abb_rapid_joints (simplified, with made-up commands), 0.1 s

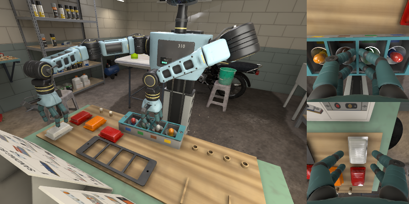R joints 83 45 -90 59 -92 84 -77, 585 -367 84, 0 0 -100, 1 -100 0, 63, tips 19 -40 131, 19 40 131, -19 40 131, -19 -40 131. L joints 107 12 -120 106 -80 61 -2, 383 6 62, 0 0 -100, 3 -100 0, 1, tips 19 7 131, 19 -10 131, -19 -9 131, -19 8 131. Torso joints 727. Base. Camera 878 236 464, -81 -37 -47, -43 90 4
T_ROB_R: MoveAbsJ [83.4,45.2,-89.9,58.9,-91.7,83.5,-76.9], v10, fine, tool0;
T_ROB_R: g_MoveTo 63.1;
T_ROB_R: Set_thumb [18.6,-39.7,130.9];
T_ROB_R: Set_index [18.6,39.6,131.2];
T_ROB_R: Set_middle [-18.6,39.7,130.9];
T_ROB_R: Set_ring [-18.6,-39.9,131.0];
T_ROB_L: MoveAbsJ [106.6,12.4,-120.5,105.8,-80.1,60.6,-1.6], v10, fine, tool0;
T_ROB_L: g_MoveTo 0.6;
T_ROB_L: Set_thumb [18.7,7.0,131.0];
T_ROB_L: Set_index [18.6,-9.7,130.5];
T_ROB_L: Set_middle [-18.6,-8.5,131.4];
T_ROB_L: Set_ring [-18.6,7.9,131.2];
Set_torso [726.7];
Set_base [0.0,0.0,0.0];

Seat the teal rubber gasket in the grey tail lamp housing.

T_ROB_R: MoveAbsJ [83.5,45.1,-89.9,58.8,-91.7,83.6,-76.9], v10, fine, tool0;
T_ROB_R: g_MoveTo 63.5;
T_ROB_R: Set_thumb [18.6,-39.9,130.9];
T_ROB_R: Set_index [18.6,39.9,131.2];
T_ROB_R: Set_middle [-18.6,40.1,131.0];
T_ROB_R: Set_ring [-18.6,-40.4,131.0];
T_ROB_L: MoveAbsJ [106.9,12.7,-120.3,106.1,-79.8,60.9,-1.8], v20, fine, tool0;
T_ROB_L: g_MoveTo 0.0;
T_ROB_L: Set_thumb [18.6,-1.2,127.5];
T_ROB_L: Set_index [18.6,4.1,124.0];
T_ROB_L: Set_middle [-18.6,5.7,124.9];
T_ROB_L: Set_ring [-18.6,-5.8,124.6];
Set_base [-0.1,0.0,0.0];
